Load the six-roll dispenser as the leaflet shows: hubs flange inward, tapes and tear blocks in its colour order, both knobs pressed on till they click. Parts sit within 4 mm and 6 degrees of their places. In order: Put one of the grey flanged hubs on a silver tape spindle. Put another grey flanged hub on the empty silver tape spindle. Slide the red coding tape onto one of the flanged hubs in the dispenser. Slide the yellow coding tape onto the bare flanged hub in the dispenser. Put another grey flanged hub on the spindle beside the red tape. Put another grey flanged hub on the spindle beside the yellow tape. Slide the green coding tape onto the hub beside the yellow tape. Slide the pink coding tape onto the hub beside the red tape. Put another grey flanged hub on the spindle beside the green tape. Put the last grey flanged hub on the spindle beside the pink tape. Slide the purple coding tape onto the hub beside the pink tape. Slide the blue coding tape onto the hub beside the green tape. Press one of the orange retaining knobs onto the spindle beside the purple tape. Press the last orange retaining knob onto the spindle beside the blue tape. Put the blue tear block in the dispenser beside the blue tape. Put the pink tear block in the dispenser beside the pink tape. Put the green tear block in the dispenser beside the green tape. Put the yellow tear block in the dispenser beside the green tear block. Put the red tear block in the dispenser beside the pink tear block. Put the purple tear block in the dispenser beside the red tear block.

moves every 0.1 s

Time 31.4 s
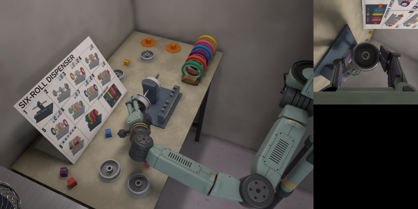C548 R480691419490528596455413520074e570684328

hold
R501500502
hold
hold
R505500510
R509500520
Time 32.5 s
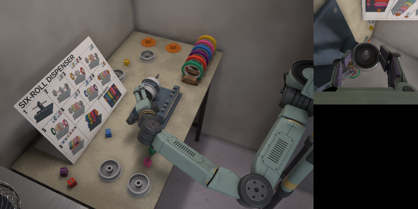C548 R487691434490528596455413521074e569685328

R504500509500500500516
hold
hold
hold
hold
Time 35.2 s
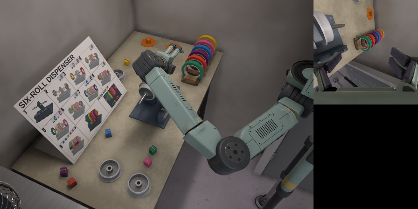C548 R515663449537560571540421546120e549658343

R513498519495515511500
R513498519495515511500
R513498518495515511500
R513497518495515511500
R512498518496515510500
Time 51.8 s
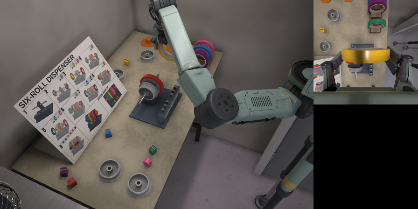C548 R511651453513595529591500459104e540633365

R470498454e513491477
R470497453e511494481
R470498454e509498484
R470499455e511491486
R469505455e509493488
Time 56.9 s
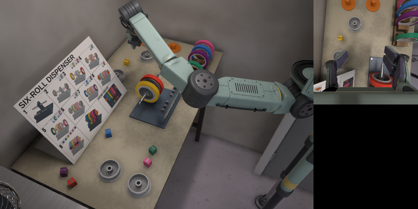C548 R487666484515590541594500467095e532638390

R500502553505497500500
R500505553504497500500
R500512552504497500500
R499520549505496499500
R499529544505496499500
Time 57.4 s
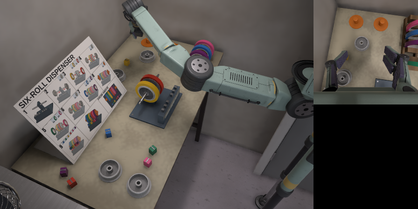C548 R487672511514586548596500472095e532641411

R499536538505497499500
R499540533504497500500
R500541531504497500500
R500538524503497500500
R499533512
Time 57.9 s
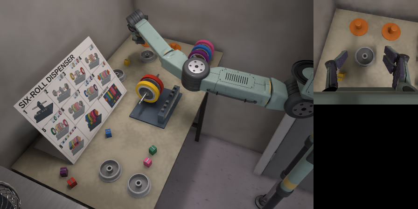C548 R487690526513583553597500476095e534652422

R499523504501499500500
R499511500501500500500
hold
hold
hold
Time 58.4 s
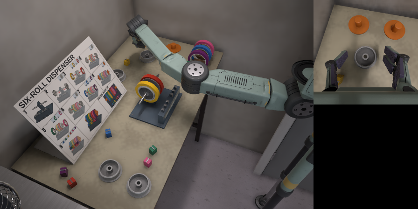C548 R487696527513583554597500477095e533656422

R499509500
R499517500
R499520500
R500517500
R500515500
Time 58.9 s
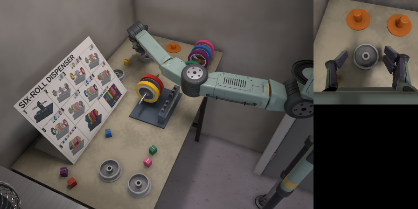C548 R487704527513583554597500477095e533659422

R500514500
R500508500
hold
R500500500
R500500500500500500460
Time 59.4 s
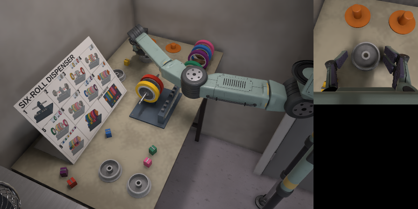C548 R487707527513583554597500477095e533661422

R500500500500500500460
R500500500500500500460
R500500500500500500460
R500500501500500500460
R500500500500500500490
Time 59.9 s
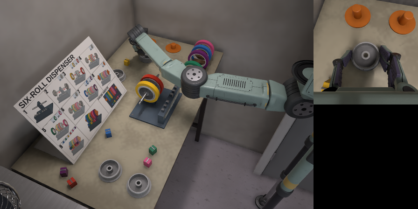C548 R487707527513583554597500477075e533661422

R500500500500500500490
R500500500500500500490
R500498500
R501488499
R501478498498499501500
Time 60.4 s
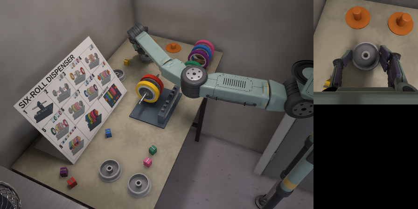C548 R487705527513583554597500477074e533660422

R503480494495499503500
R505489489492499506500
R506495484489498508500
R508496481486497509500
R509496480484497510500
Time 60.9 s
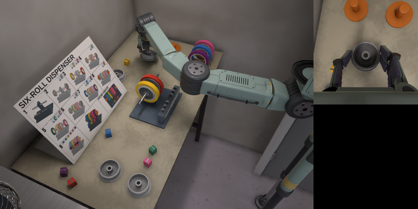C548 R490699520499592538598509480074e532651417

R508496479484497510500
R508496479484497510500
R508496480484497510500
R508496481483497511500
R508496481483497510500
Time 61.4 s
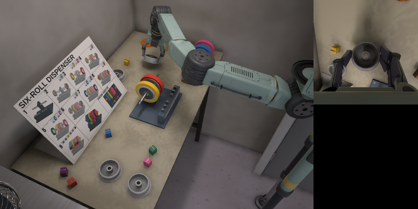C548 R494697509479597510596522481074e534639416

R508495481484497510500
R508495481484497510500
R508496481484497510500
R509496481484496510500
R508496481484496511500
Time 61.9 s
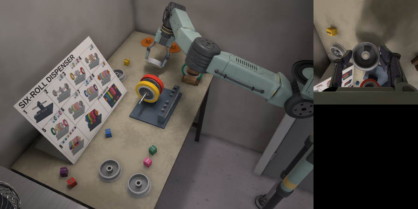C548 R498695499462590481592534479074e537630421

R508495482484497510500
R508495481484497510500
R509495481484497510500
R509495480484497511500
R509495480484496511500
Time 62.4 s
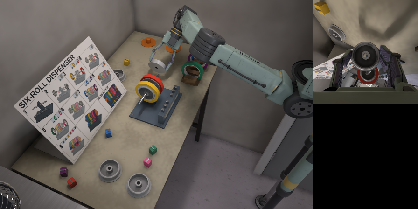C548 R503692488447572455585544472074e541625428

R509495480484496510500
R509495480484497510500
R508495482486497509500
R506496485489497507500
R501499484493498504500
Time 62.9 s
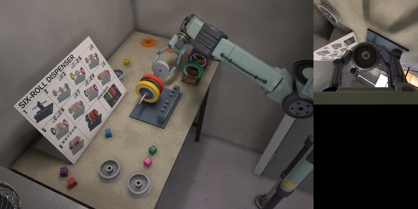C548 R506690479441550437579550465074e544624434

R496501483
R496501488
hold
hold
R500500500
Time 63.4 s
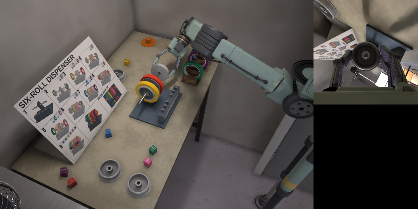C548 R505690475440549436579550464074e543624431

R499500499
R498500496500500501500
R497500492
R496500490500500501500
R496500489
